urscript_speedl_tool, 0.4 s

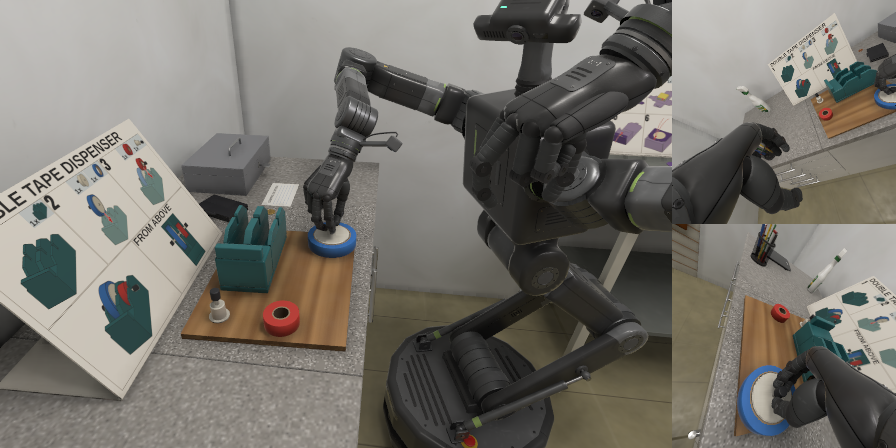R -5 447 708, 1 100 0, -59 0 -81, 12, tips 15 31 124, 24 56 126, 7 59 126, -9 40 66, -21 39 59. L 194 193 372, -3 100 1, 99 3 12, 55, tips 15 -11 124, 24 -80 126, 6 -82 125, -10 -40 66, -21 -39 60. Base. Camera 513, 0 53 85, 100 -1 0

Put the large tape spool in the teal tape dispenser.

speedl(in_tool([-0.006, 0.010, -0.075, 0.02, 0.22, 0.06]), a=5) # right
rq_move(255) # right
set_thumb([0.002, 0.012, -0.003]) # right
set_index([-0.002, -0.011, -0.004]) # right
set_middle([0.000, -0.006, -0.003]) # right
set_ring([0.000, 0.000, -0.013]) # right
set_little([0.002, 0.004, -0.009]) # right
speedl(in_tool([0.137, -0.063, 0.041, 0.45, 0.26, 0.37]), a=5) # left
rq_move(121) # left
set_thumb([0.000, 0.001, 0.000]) # left
set_index([0.000, -0.002, -0.002]) # left
set_middle([0.000, 0.000, 0.000]) # left
set_ring([0.000, 0.000, 0.000]) # left
set_little([0.000, 0.000, 0.000]) # left
set_base([0.000, 0.000, 0.000])
